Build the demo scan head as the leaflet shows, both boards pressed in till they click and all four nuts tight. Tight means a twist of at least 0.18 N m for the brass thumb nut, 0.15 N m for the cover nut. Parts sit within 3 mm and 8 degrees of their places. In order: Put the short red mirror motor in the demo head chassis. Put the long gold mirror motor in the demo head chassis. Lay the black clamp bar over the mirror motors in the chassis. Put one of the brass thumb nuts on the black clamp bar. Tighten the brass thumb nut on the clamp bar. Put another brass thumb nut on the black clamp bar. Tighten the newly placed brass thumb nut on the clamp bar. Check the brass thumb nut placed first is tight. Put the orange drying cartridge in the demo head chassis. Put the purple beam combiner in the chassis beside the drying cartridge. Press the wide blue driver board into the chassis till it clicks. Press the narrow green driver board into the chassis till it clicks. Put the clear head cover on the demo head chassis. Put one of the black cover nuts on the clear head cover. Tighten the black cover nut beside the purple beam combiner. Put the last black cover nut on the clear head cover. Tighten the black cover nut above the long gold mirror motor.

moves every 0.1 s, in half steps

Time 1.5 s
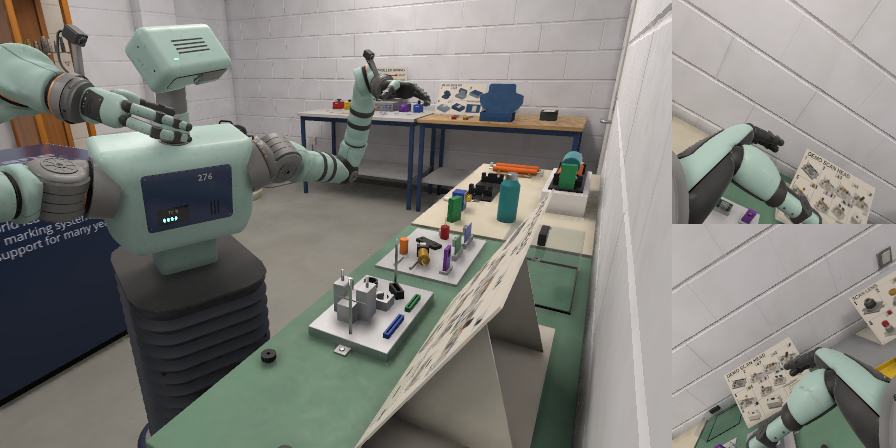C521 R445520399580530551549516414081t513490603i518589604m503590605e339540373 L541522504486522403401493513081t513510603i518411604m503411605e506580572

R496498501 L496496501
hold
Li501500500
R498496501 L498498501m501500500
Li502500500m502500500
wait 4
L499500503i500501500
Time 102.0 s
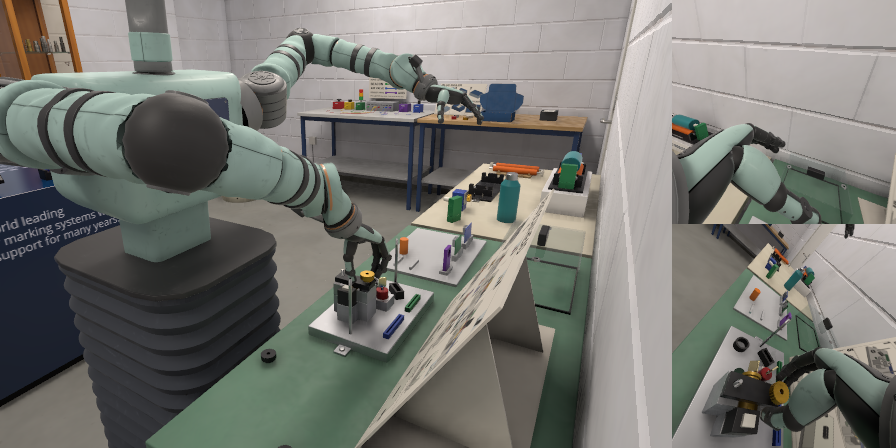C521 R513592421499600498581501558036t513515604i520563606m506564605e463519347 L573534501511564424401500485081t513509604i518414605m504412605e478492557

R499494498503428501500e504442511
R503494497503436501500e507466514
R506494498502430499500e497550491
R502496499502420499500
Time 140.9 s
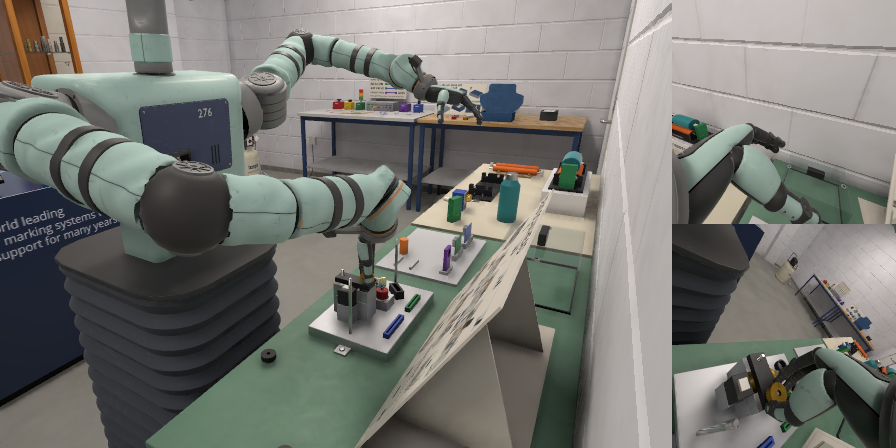C521 R514593421499600498513502599019t512524604i520555606m505555606e462535348 L573534501511564424401500485081t513509604i518414605m504412605e477492557

R495498498500598500500
R491498499502592499500e498456488
R491498499502588499500e493508494
R494498500502594499500
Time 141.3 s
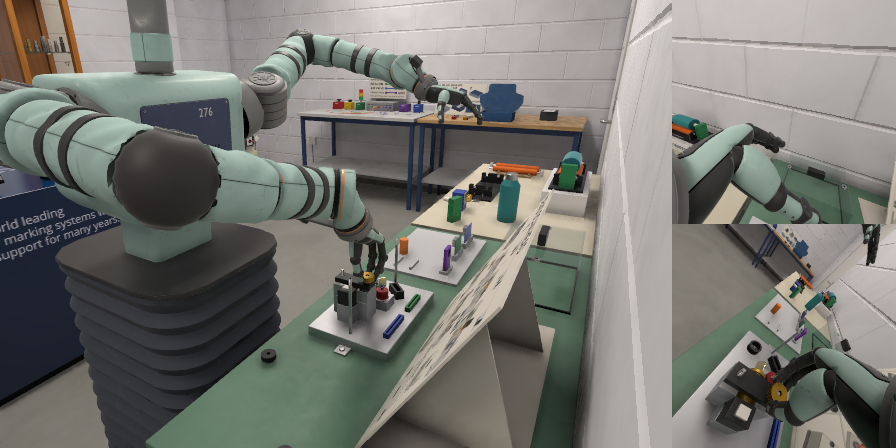C521 R513593421498600499569502572019t512524604i520555605m505556605e461528344 L574535502511564424401500485081t513509604i518414605m504412605e478492557

R494498500501600497500
R494496502499602498500
R494496502499604498500
R497498503497604499500e541498575
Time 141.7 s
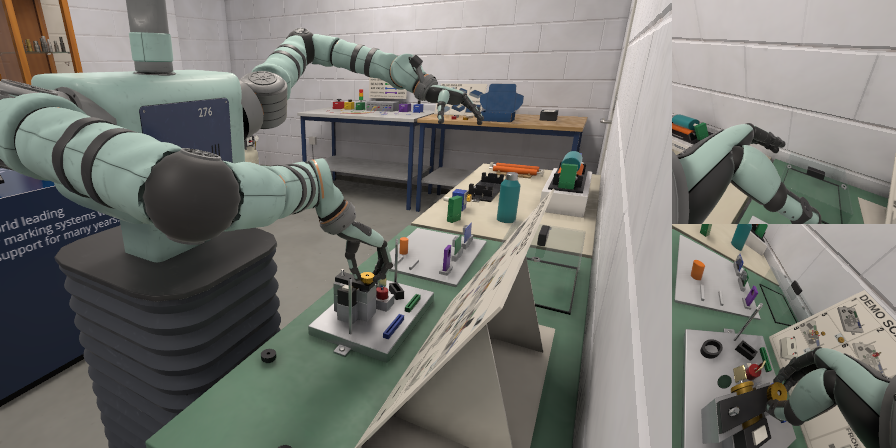C521 R513593421498600502600502495019t512525604i520556605m505556605e465533352 L574535501511564424401500485081t513509604i518414605m504412605e477492557

R499498503497602499500
R498496501497598499500
R498498501498594501500e536444596
R498498501498570501500e527426584
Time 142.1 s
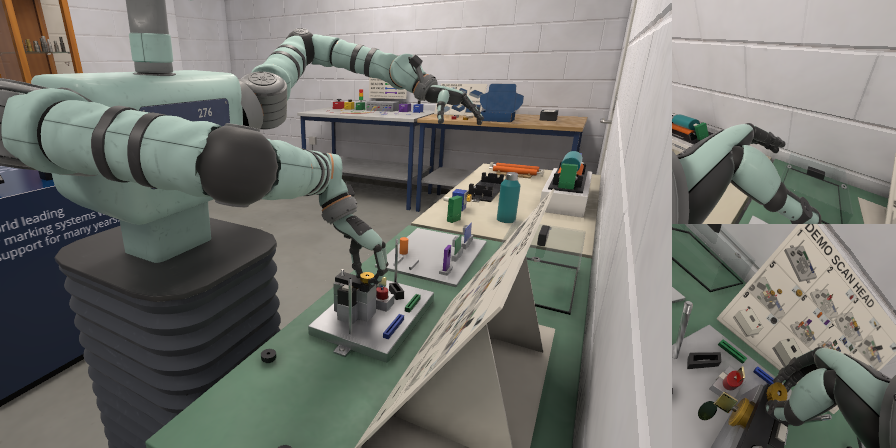C521 R514593421499600502570502429019t512524604i520555605m505555605e473526370 L573535501511564424401500485081t513509604i518414605m504412605e477492557

R498496501497532499500
hold
hold
hold
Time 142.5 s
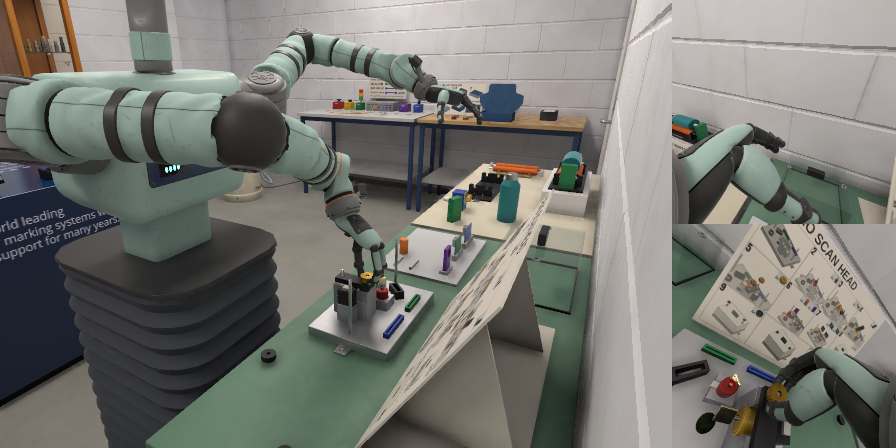C521 R514593421500600501559501420019t512524604i520555605m505555605e474521375 L573535501511564424401500485081t513509604i518414605m504412605e478492557

Rt501504499i500497499m500497499
Rt499500500i500501500m500501500
Rt500499500
Rt500498500i500502500m500502500
Rt500498500i500502500m500502500
Rt500497500i500503500m500503500
Rt501494500i500506500m500506500
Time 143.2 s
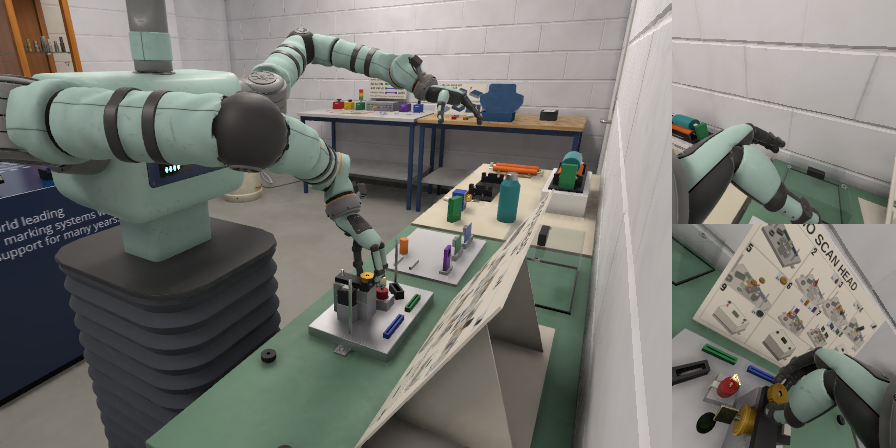C521 R514593421500600501560501420025t511521604i520558605m505559605e474521376 L573535501511564424401500485081t513509604i518414605m504412605e478492557

Rm500505500
Rm500503500
hold
R496496500500474500500
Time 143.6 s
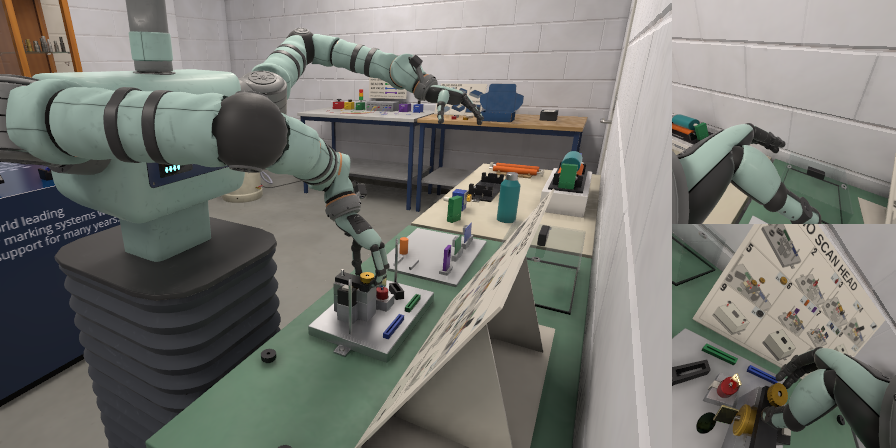C521 R514593421500600501560501420035t512516604i520563605m505563605e474521375 L573535501511564424401500485081t513509604i518414605m504412605e478492557

R496496500500432500500
R493498498502406499500
R492498496502398499500
R495498498500396500500e466518419
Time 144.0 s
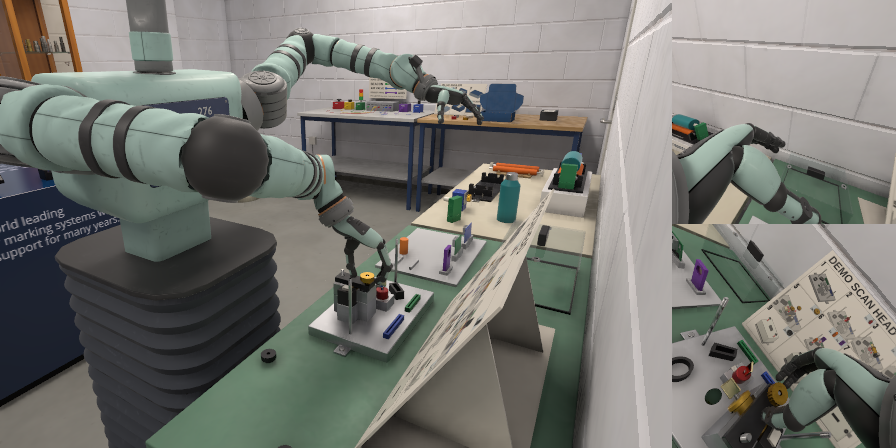C521 R513593421499600501595502470035t512516604i520563605m505563605e469527359 L573535501511564424401500485081t513509604i518414605m504412605e478492557

R497498499502398499500
R497496499502398499500
R497496497502396499500e475476456
R497498497503402501500
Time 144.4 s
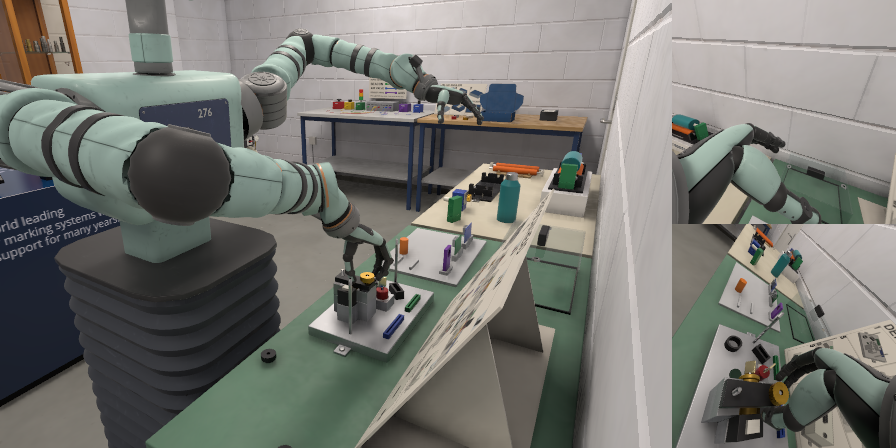C521 R513593421498600499593502537035t512516604i520563605m505563605e463525347 L573535501511564424401500485081t513509604i518414605m504412605e477492557

R499496496503412501500e503450501
R503494497502420499500e501488502
R505494496502416499500e495560498
R501498497503406501500
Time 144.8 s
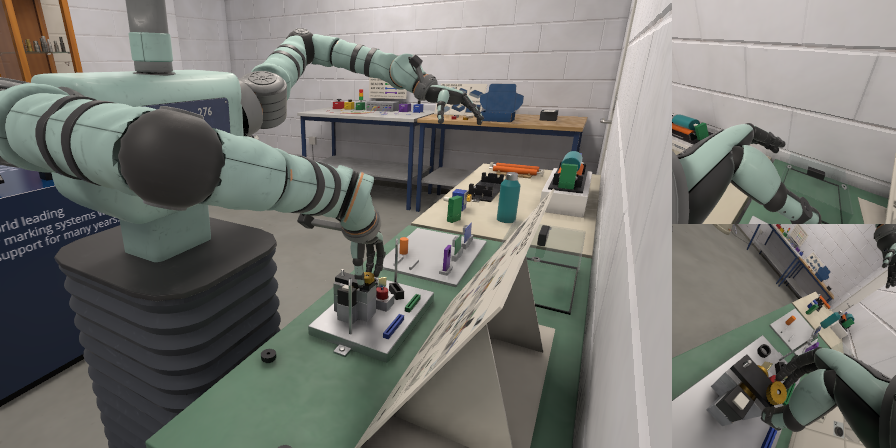C521 R514593420499600497542503591035t512516604i520563605m505563605e462525346 L573535501511564424401500485081t513509604i518414605m504412605e478492557

R497498499504400500500
R498496501502398499500
R499496503500398500500
R500496504500398500500
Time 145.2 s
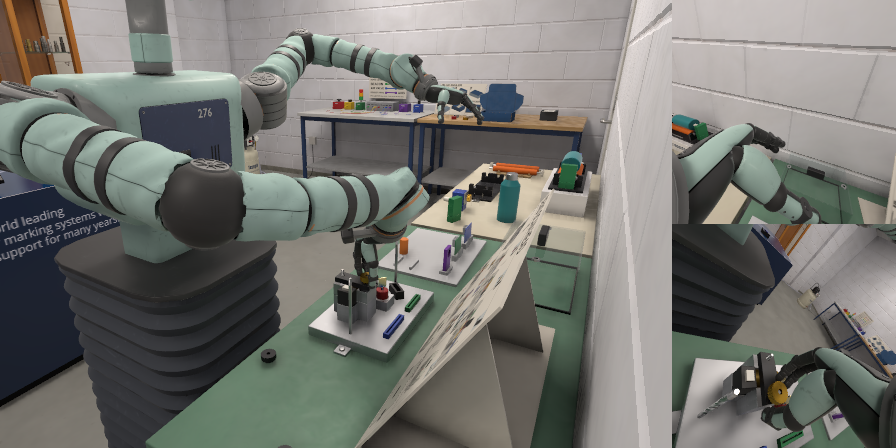C521 R514593420500600499467500595035t512516604i520563605m505563605e467536357 L573535501511564424401500485081t513509604i518414605m504412605e477492557

R498498505499398498500e540492609
R495498504497402499500
R496496501496436500500
hold
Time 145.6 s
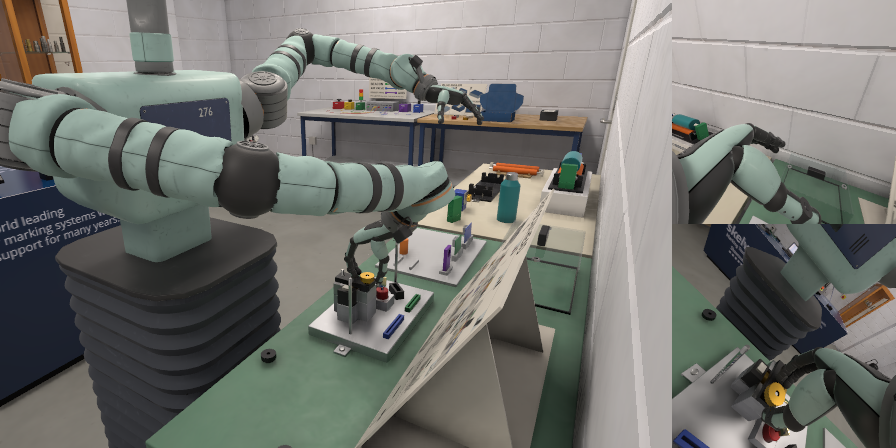C521 R514593421500600500416500555035t512516604i520563605m505563605e473535377 L574535502511564424401500485081t513509604i518414605m504412605e477492557

R496498495497496499500
hold
R497496499
hold
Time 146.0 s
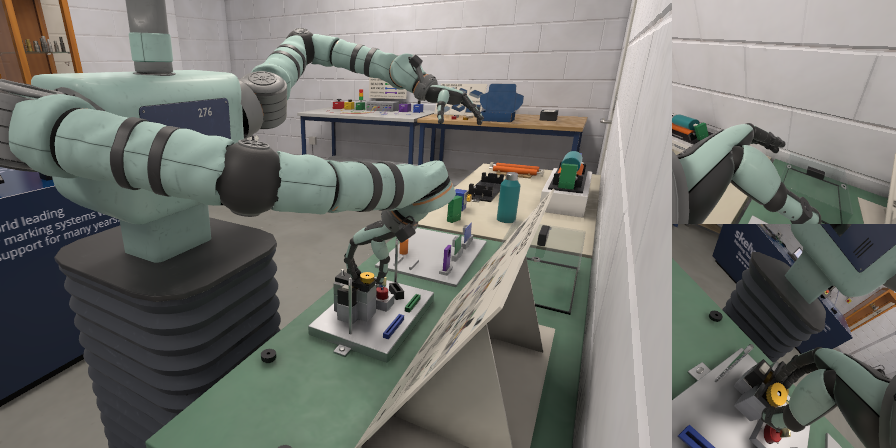C521 R514593421500600500415500553035t512516604i520563605m505563605e473535378 L573535501511564424401500485081t513509604i518414605m504412605e477492557

hold
hold
Rt500503500i500498500m500498500
Rt500506500i500496500m500495500
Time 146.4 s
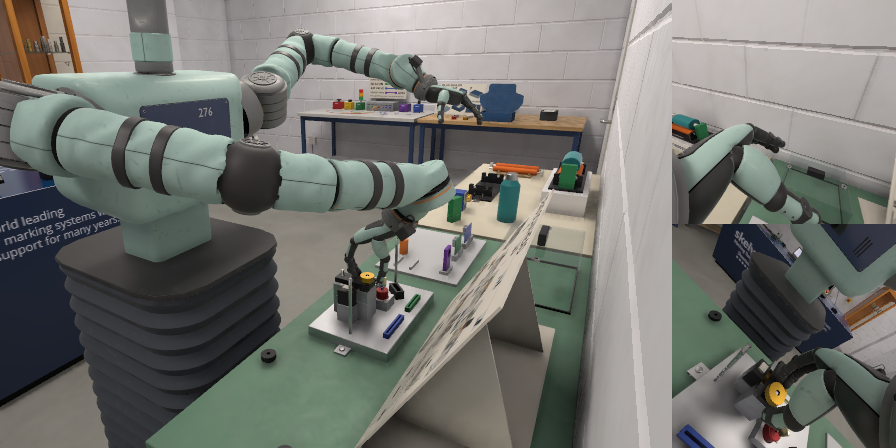C521 R514593421500600499415501553034t512516604i520563605m505563605e473535378 L573535501511564424401500485081t513509604i518414605m504412605e477492557

Ri500496500
Rt500505500i500496500m500495500
Rt500504500i500496500m500495500
Rt500504500i500496500m500495500
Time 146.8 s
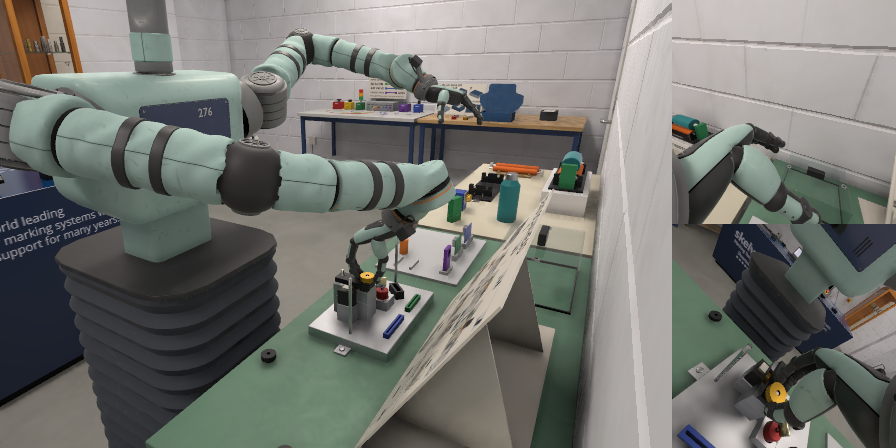C521 R514593421500600499416501554023t512522605i520558605m505557605e473535378 L573535501511564424401500485081t513509604i518414605m504412605e477492557

Rt500499500i500496500m500495500
Rt500503499i499499500m500498499
Rt502515495i499494498m500494497
Rt503526490i498489496m500489494
R496498500499504498500t503529488i498487495m500487494
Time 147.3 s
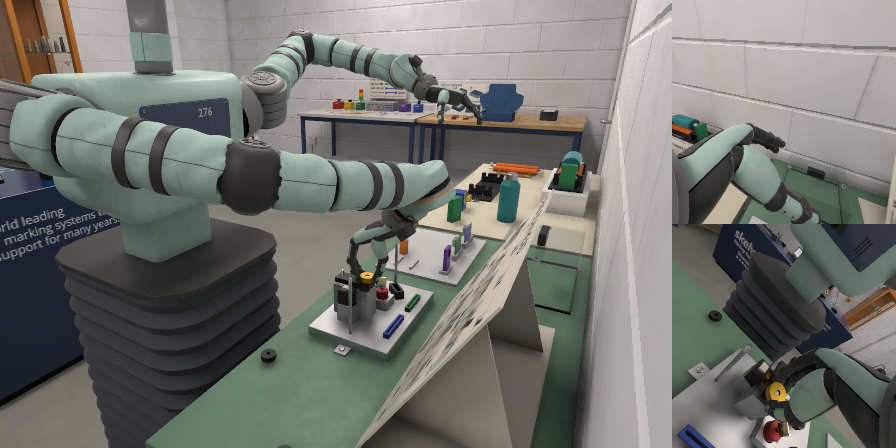C521 R514593421500600499416501553018t513524604i520556605m505554605e473535378 L573535501511564424401500485081t513509604i518414605m504412605e477492557

R496496500499538498500i498487496
R497496497500580500500
R496496495502598499500
R496496495502602499500
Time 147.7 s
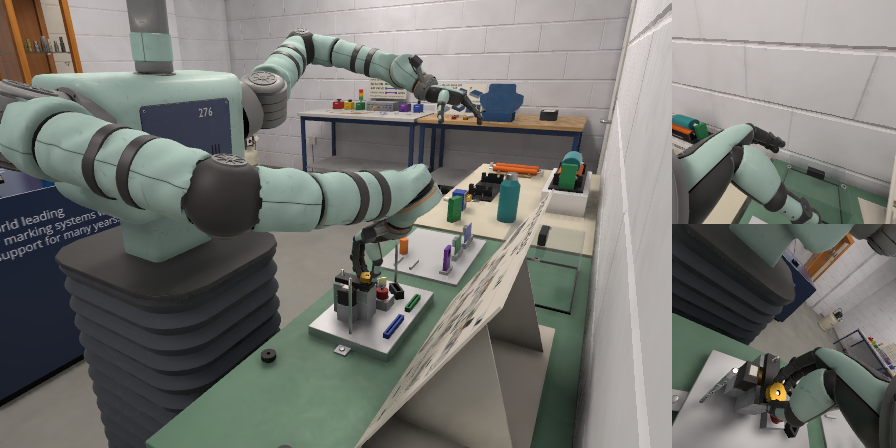C521 R514593421500600498460502592017t511525604i521555605m506554605e469536362 L573535501511564424401500485081t513509604i518414605m504412605e477492557

R496496495502602499500
R494496496502602499500
R495496498500600500500t505526489m499485494
R495498498500598500500
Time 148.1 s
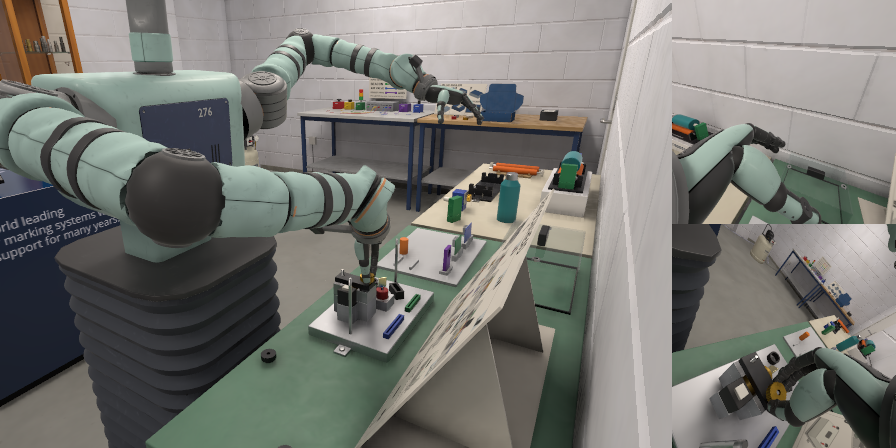C521 R514593420499600497535503593017t512526604i521555605m506555605e462532347 L573535501511564424401500485081t513509604i518414605m504412605e477492557

R493498498502594499500e496452484
R491498499502590499500e492504490
R491498499500592500500e496534501
R494496500499598498500
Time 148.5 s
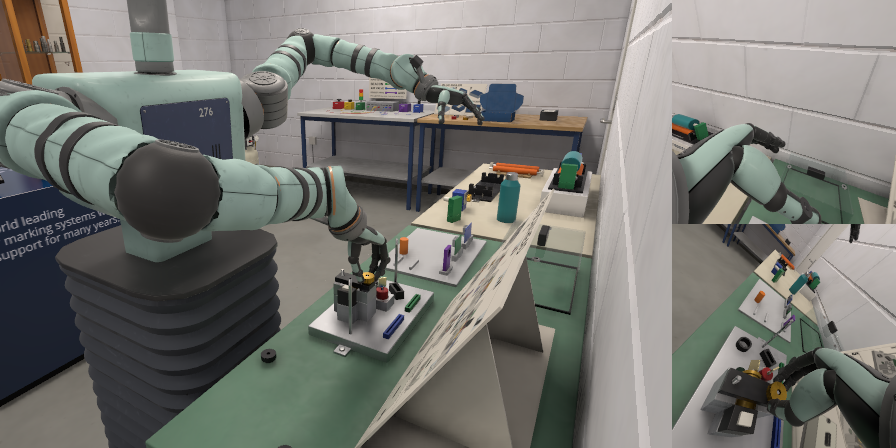C521 R513593420498600499588502548017t512526604i521556605m506555605e461529344 L574535501511564424401500485081t513509604i518414605m504412605e478492557

R494496502499602498500
R494496502499604498500
R494498502499604498500t506525489i497486495m498484493
R496498501497602499500e541492581
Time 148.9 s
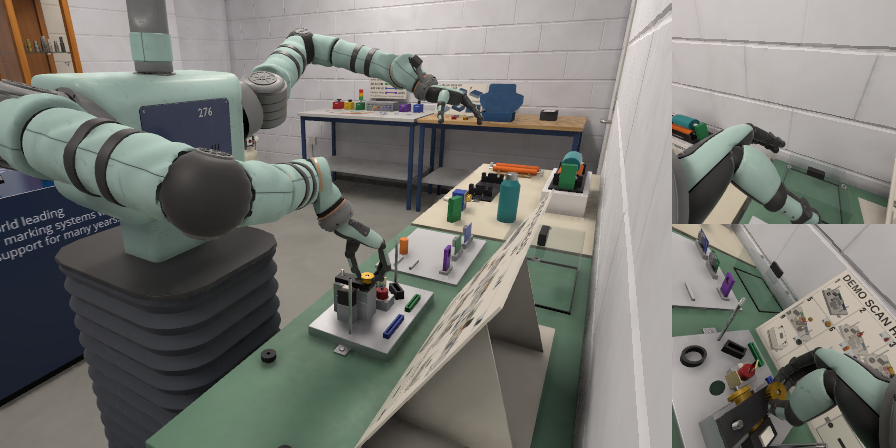C521 R513593421499600502596502472017t512526604i521556605m505555605e466533355 L574535501511564424401500485081t513509604i518414605m504412605e477492557

R498496501498598501500
R499496503498594501500i497485495m500488494e535458589
R501496502497580499500e532424593
R500494500497546499500
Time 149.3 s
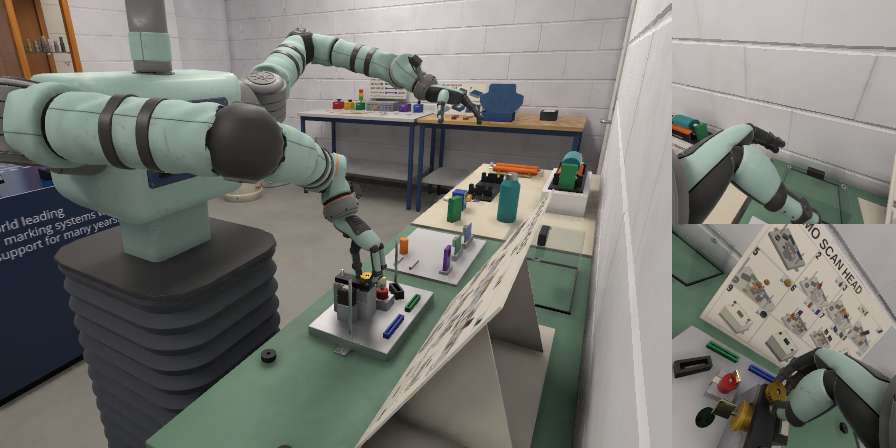C521 R513593421500600502562501421015t508526603i520555605m503553604e474523372 L573534501511564424401500485081t513509604i518414605m504412605e478492557

Rt510526489m501489495
Re502492512
hold
hold
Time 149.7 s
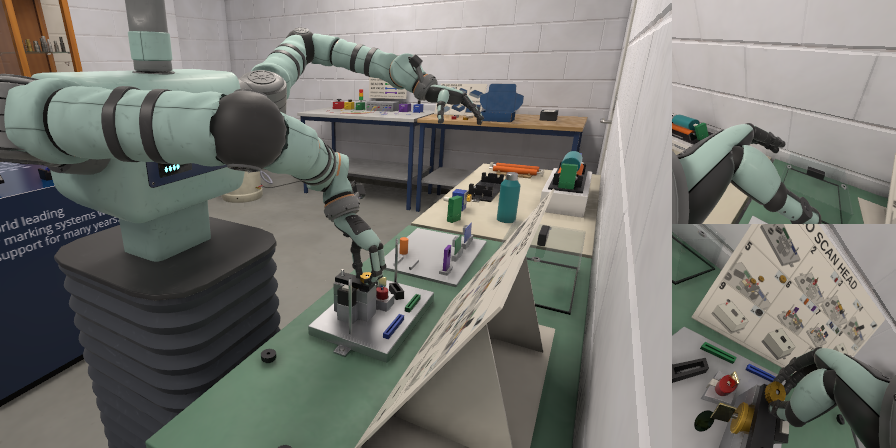C521 R513593421499600501560502420016t509526604i520555605m504553604e474520375 L573534501511564424401500485081t513509604i518414605m504412605e478492557

Rt507518494i499490497m500492497
Rt502504499i500498499m500498499
R500496500t500499500i500501500m500501500
Rt500499500i499502500m500501500
Rt500499500i499502500m500502500
Rt501498500i500503500m500502500
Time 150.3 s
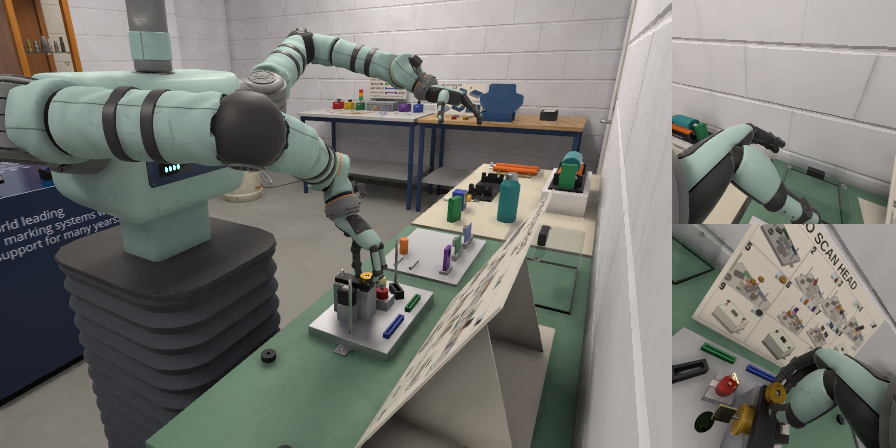C521 R514593421499600501559501420021t508523604i520558605m504555605e474520375 L573535501511564424401500485081t513509604i518414605m504412605e478492557

Rt502492500i500506500m500507500
Rt504491500i500506500m500508500
Rt504493500i500503500m501506500
Rt502498500
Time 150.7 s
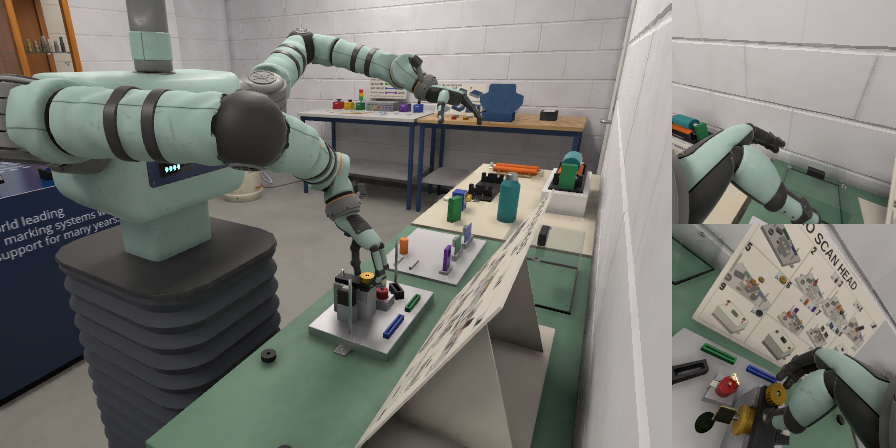C521 R514593421499600501559501420036t512515604i520563605m505563605e474520375 L573535501511564424401500485081t513509604i518414605m504412605e478492557

hold
Rt501501500
hold
hold
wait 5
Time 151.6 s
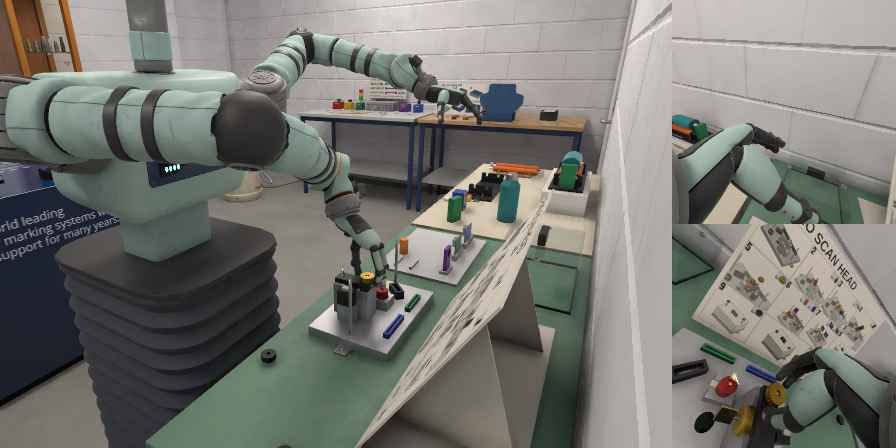C521 R514593421499600501559501420035t513516604i520563605m505563605e474520375 L573535501511564424401500485081t513509604i518414605m504412605e478492557

hold
hold
hold
hold
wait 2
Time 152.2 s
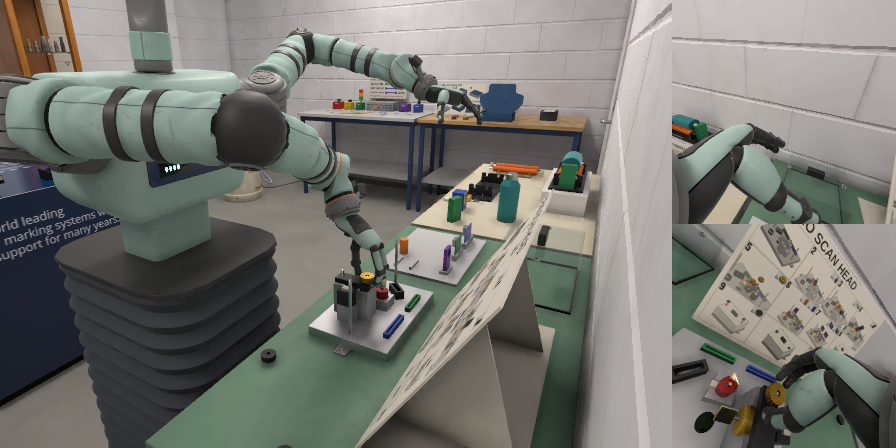C521 R514593421499600501559501420035t513516604i520563605m505563605e474520375 L573535501511564424401500485081t513509604i518414605m504412605e478492557

R497496499500494500500
R497496499500460500500
R496498500499424498500
R495498498499410498500
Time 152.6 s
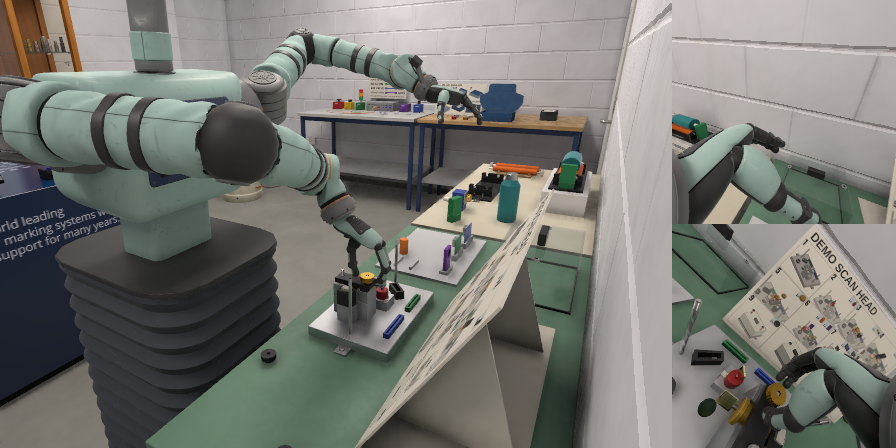C521 R514593421499600500585501448035t513516604i520563605m505563605e472523368 L573535501511564424401500485081t513509604i518414605m504412605e478492557

R497498497499406498500
R499498498501406497500
R500496500501412497500
R498496501501444497500
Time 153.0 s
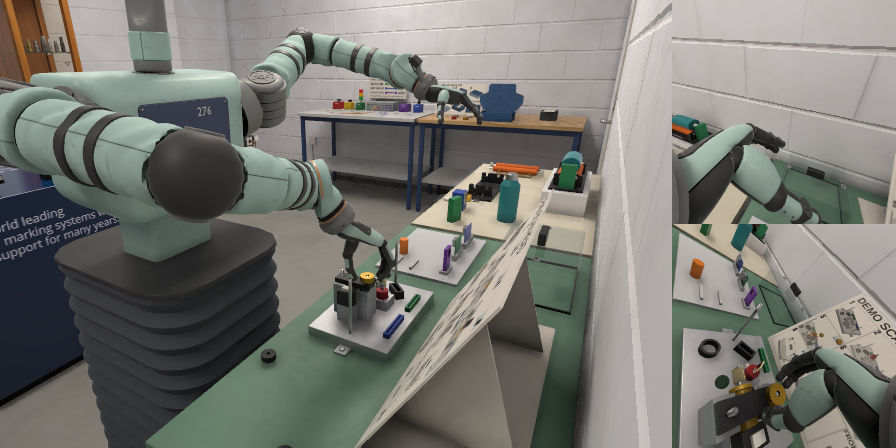C521 R514593421501600499599500511035t513516604i520563605m505563605e465527352 L573534501511564424401500485081t513509604i518414605m504412605e478492557

R498496501502480499500
hold
hold
hold
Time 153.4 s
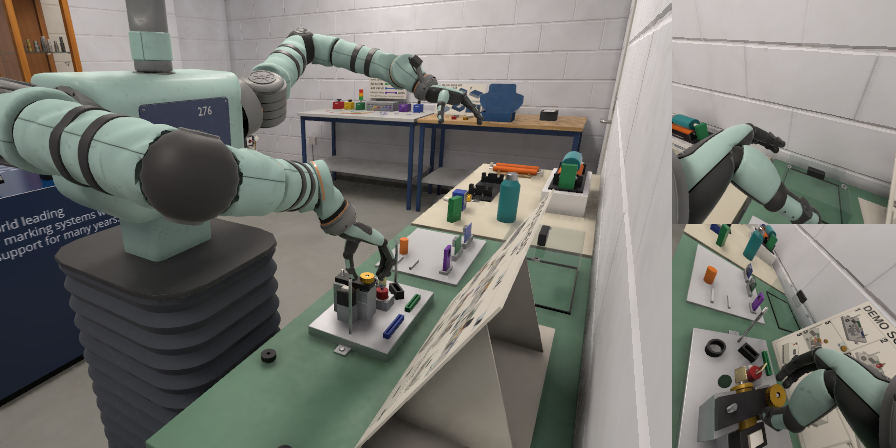C521 R514593421500600500599500515035t513516604i520563605m505563605e464527350 L573535501511564424401500485081t513509604i518414605m504412605e478492557

hold
hold
R497498499t500502500i500498500m500498500
Rt500504500i500496500m500495500
Ri500496500
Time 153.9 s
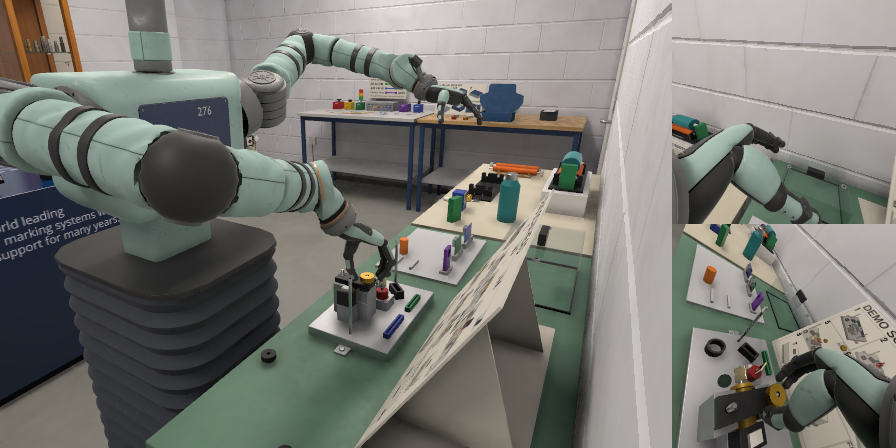C521 R514593421500600500599500515033t513516604i520562605m505562605e464527350 L573535501511564424401500485081t513509604i518414605m504412605e478492557

Rt500503500i500496500m500495500
Rt500503500i500496500m500495500
Ri500496500m500495500
Rt500503500i500496500m500495500
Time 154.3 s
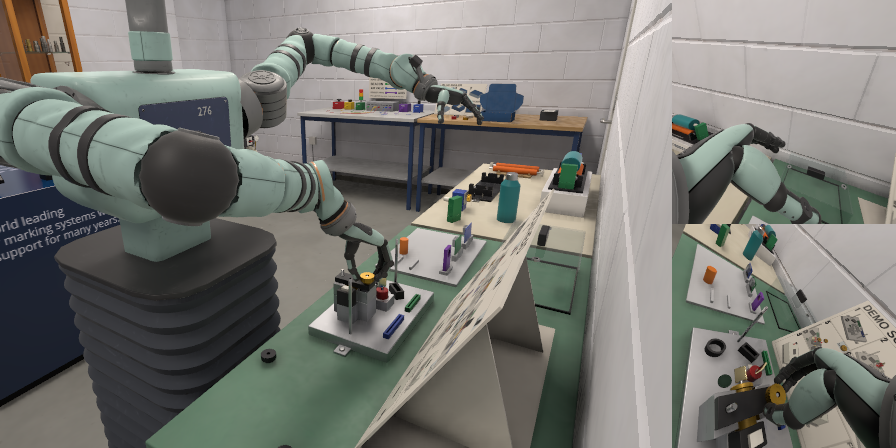C521 R514593421500600500599500515022t513521604i520556605m505555605e464527350 L573535501511564424401500485081t513509604i518414605m504412605e478492557

Rt500503500i500496500m500501500
Rt500498500i500496500m500501500
Rt500504500i499498500m500496499
Rt501515496i499494498m500491497
Rt501516496i499493498m499491497
R496498500500506500500t501518494i499491497m499491496
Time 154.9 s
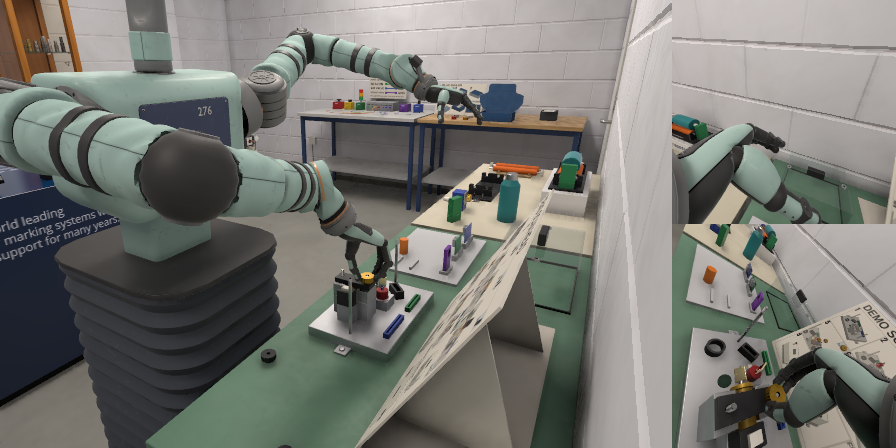C521 R514593421500600500599500514018t513523604i520554605m505554605e464527350 L573535501511564424401500485081t513509604i518414605m504412605e478492557

R496498500498540501500t501518494m499490496e517498530
R495498498498576501500t502519494i498489497m500489496
R495500498500592500500t503521493i497488496m500487495e535490572
R495500498500596500500t505524491i497486495m500485494
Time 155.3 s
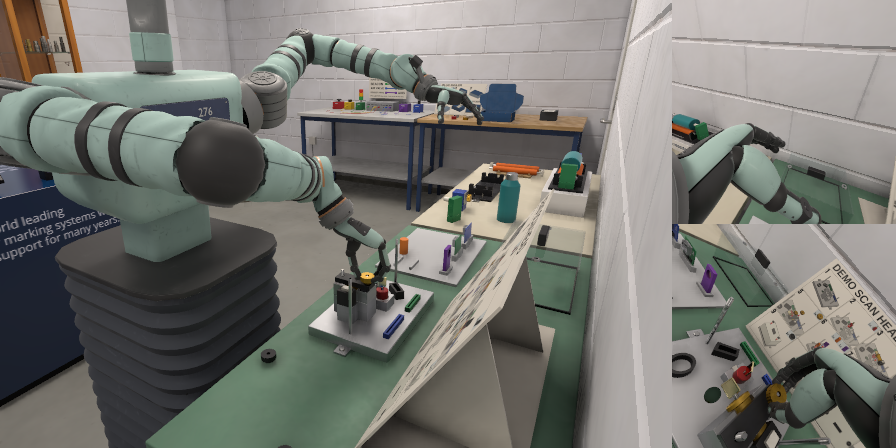C521 R514593421500600501591500459017t509524604i521553605m505554606e469526360 L574535502511564424401500485081t513509604i518414605m504412605e478492557

R495498498498596501500t507526489i497485494m499484492
R493498498498588501500t510526489e526454593
R496498501498556501500m499486493
Rt513524490i496484493m500489495
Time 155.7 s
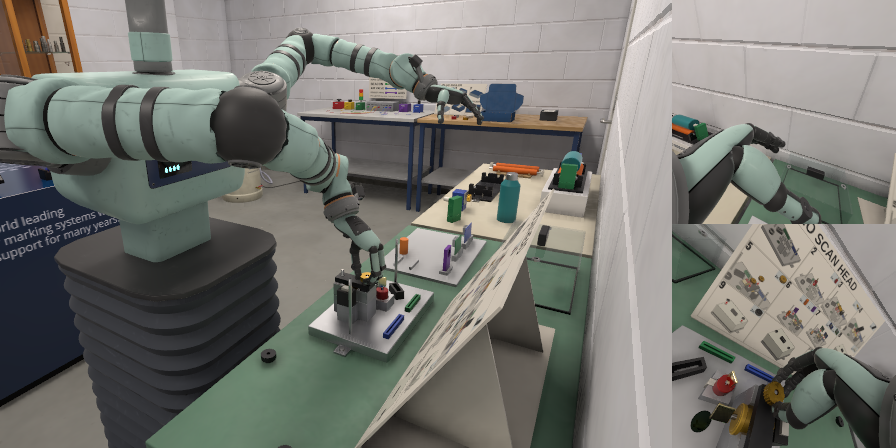C521 R513593420499600500560500420012t506527602i522553605m505549603e474519375 L573534501511564424401500485081t513509604i518414605m504412605e478492557

hold
Re502490510
Rt514524490i495483493m500491496
R500496504
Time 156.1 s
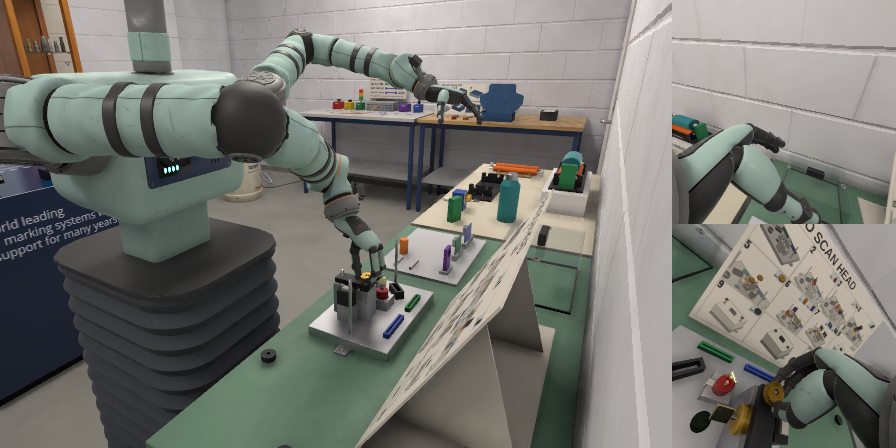C521 R513593420499600500560500420012t507527603i521553605m505549604e474518377 L573534501511564424401500485081t513509604i518414605m504412605e478492557

hold
Rt508514496i498490497m499495498
Rt500501500i501499500m500499500
Rt499499500i501500500m500501500
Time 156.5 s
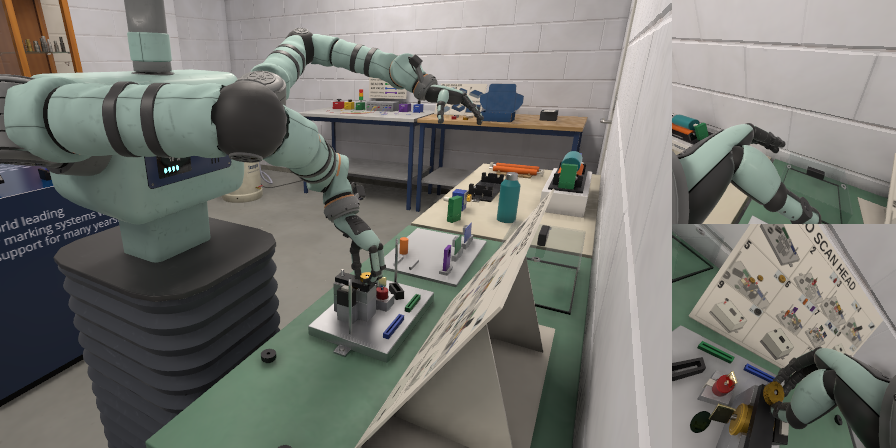C521 R513593420499600500560500420015t506525603i521555605m505550604e475518377 L573534501511564424401500485081t513509604i518414605m504412605e478492557

Rt500499500i501501500m500501500
Rt501499499i501502499m500501499
Rt501498500m500502500
Rt504492501i500508500m500510500
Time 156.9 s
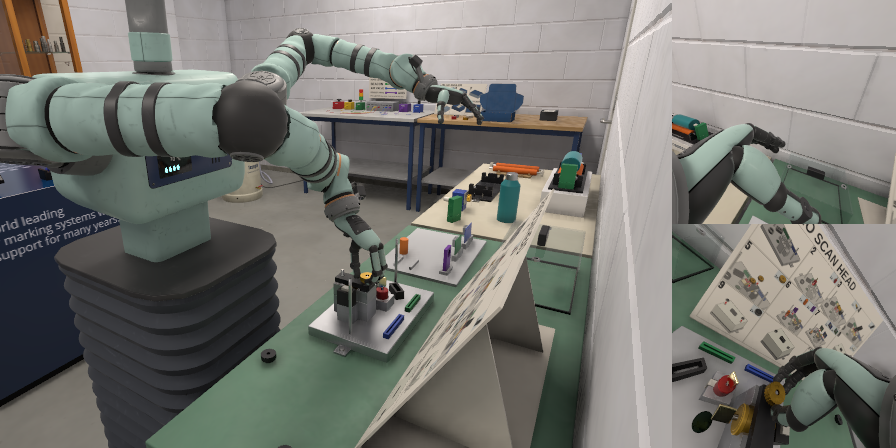C521 R513593421499600500559500420019t506523603i522557605m505553604e475518377 L573535501511564424401500485081t513509604i518414605m504412605e478492557

Rt506490501i499508500m500512500
Rt506493501i498505500m500512500
Ri499501500m500504501
Rm500500501
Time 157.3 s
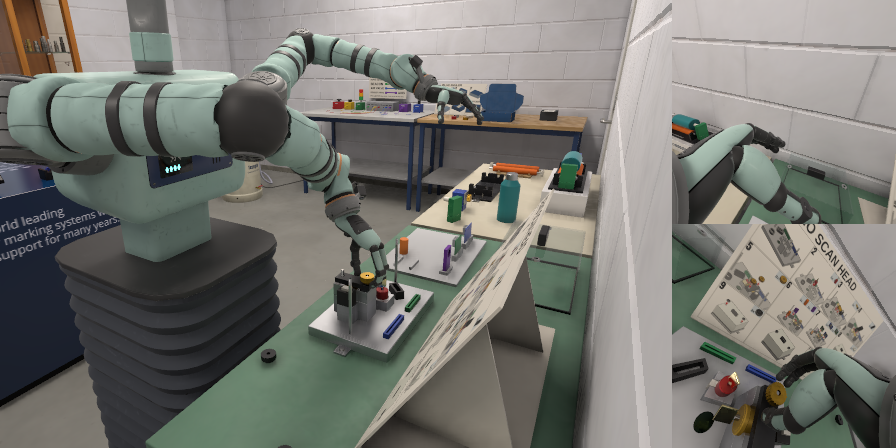C521 R514593421499600500559500420037t512515604i520563605m505565605e475518377 L574535501511564424401500485081t513509604i518414605m504412605e478492557

Rt501501501
hold
hold
hold
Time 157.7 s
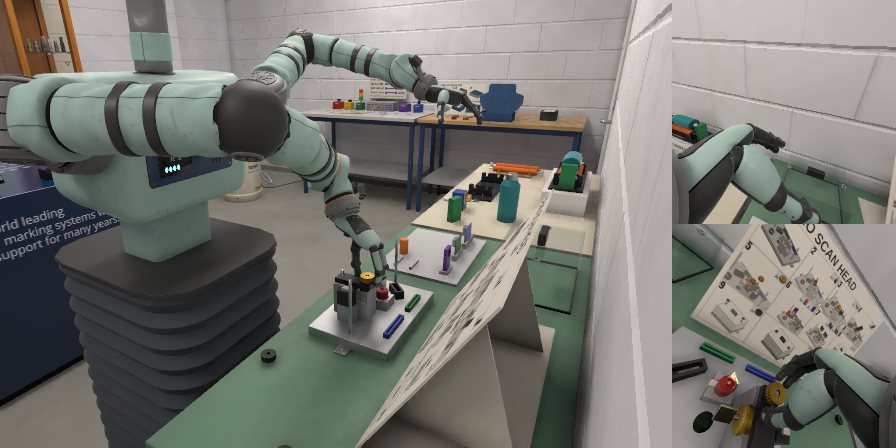C521 R513593421499600500559500420035t513516605i521563605m505564605e475518377 L573535501511564424401500485081t513509604i518414605m504412605e478492557

hold
R497478499t500495500i499505500m500504500
R497458499
R496446495
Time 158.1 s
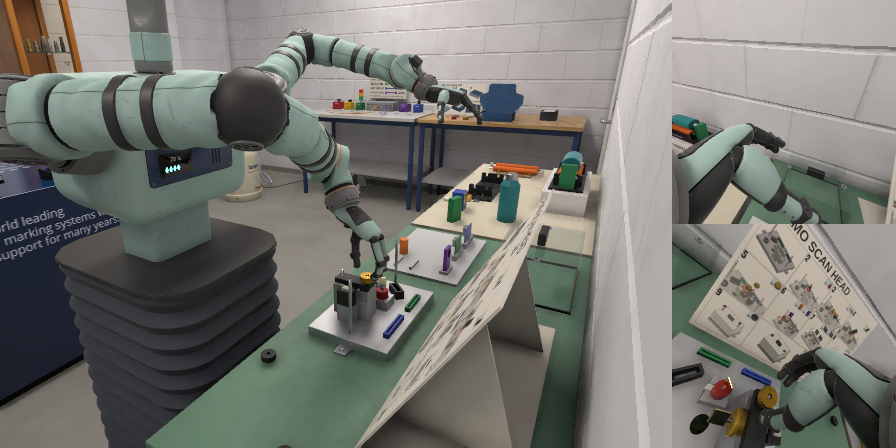C521 R513588421499600500559500420042t513512605i520567605m505567605e474514376 L573535501511564424401500485081t513509604i518414605m504412605e478492557

R494446489500498500500i500501500e494466483
R492462479500494500500e493480475
R490480472500492500500e491490465
R487490458500488500500e488500451
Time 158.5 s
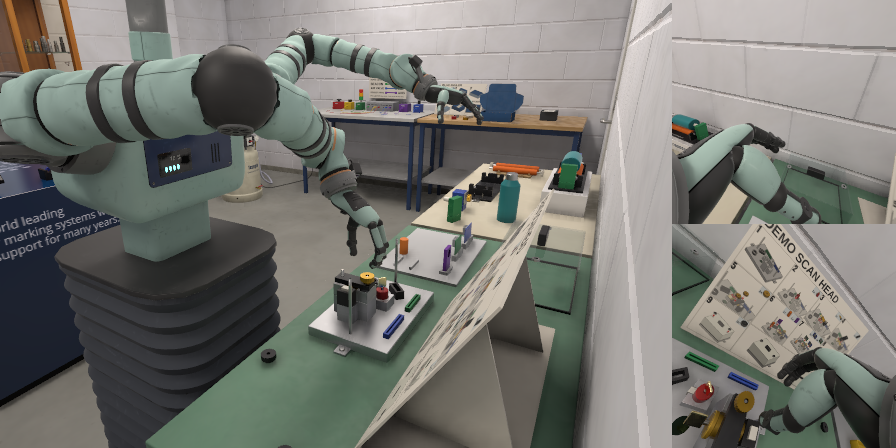C521 R512581417500600500563500422044t513511605i520568605m505568605e473509370 L573535501511564424401500485081t513509604i518414605m504412605e478492557

R485490448500486500500e483502442
R484490452500488500500e482498451
R486492463500490500500e483500461
R486496463500490500500e481508456
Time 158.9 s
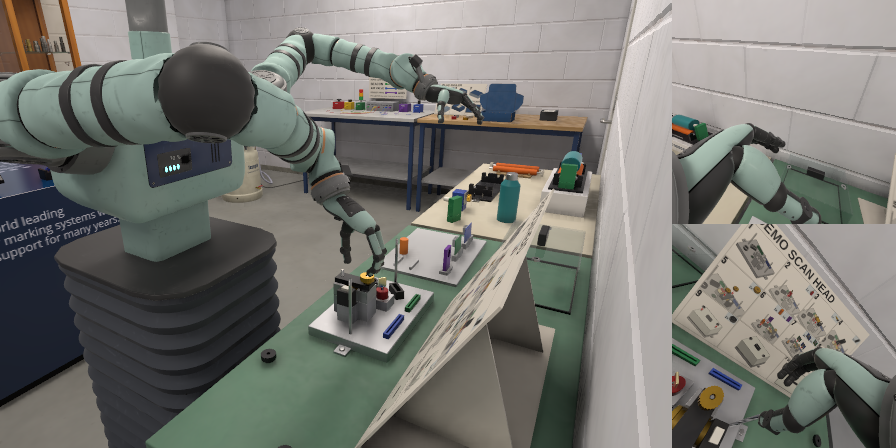C521 R510580406500600500570500429044t513511605i520567605m505568605e469509358 L573534501511564424401500485081t513509604i518414605m504412605e478492557

R486498456500488500500e477512451
R487498454500488500500e473508450
R488498455500490500500e472510453
R487500460498490501500
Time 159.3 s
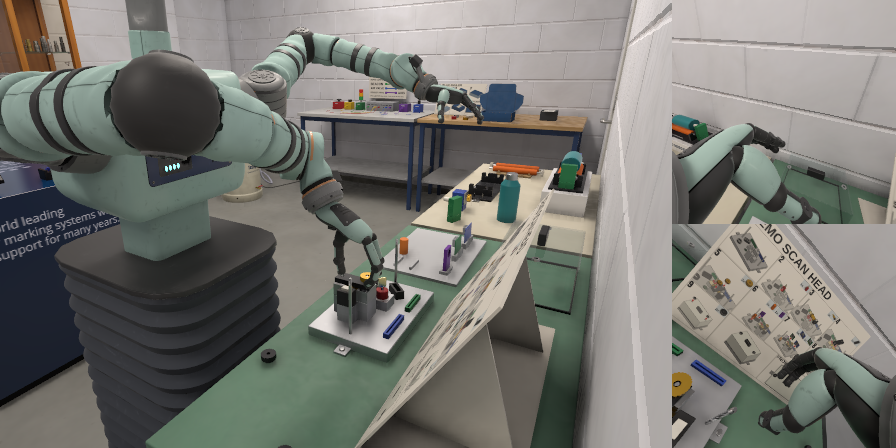C521 R507580396500600500576500435044t513511605i520567605m505568605e462511347 L573535501511564424401500485081t513509604i518414605m504412605e478491557

R487502460498490501500
R488500457500488500500
R487502454500486500500
R488502455500488500500
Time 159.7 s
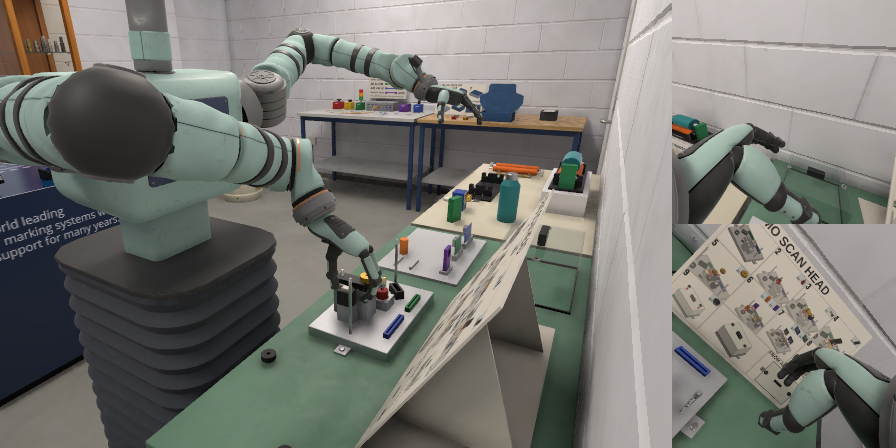C521 R505581386500600500582500443044t513511605i520567605m505568605e455513337 L573535501511564424401500485081t513509604i518414605m504412605e478492557

R488502462500490500500
R487504460499490498500
R487504454499488498500
R488504455500488500500
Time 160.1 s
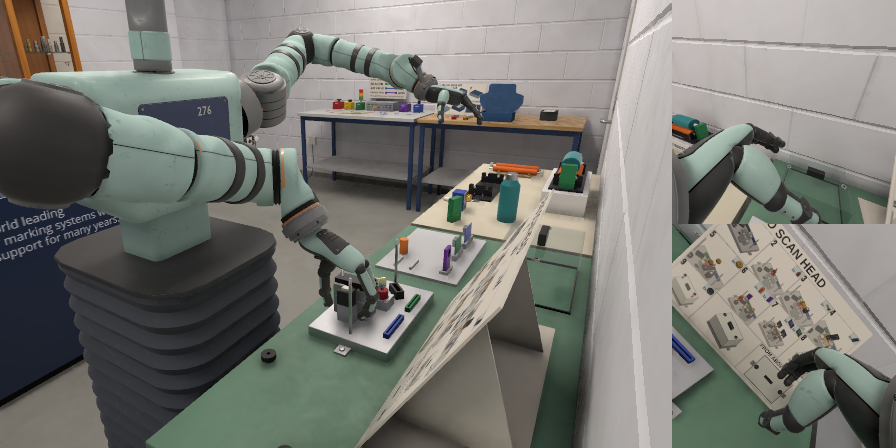C521 R503582377500600500587500451044t513511605i520567605m505568605e446515328 L573535501511564424401500485081t513509604i518414605m504412605e478492557

R490504461500490500500
R491506459500490500500
R490508455500488500500
R490508455500488500500
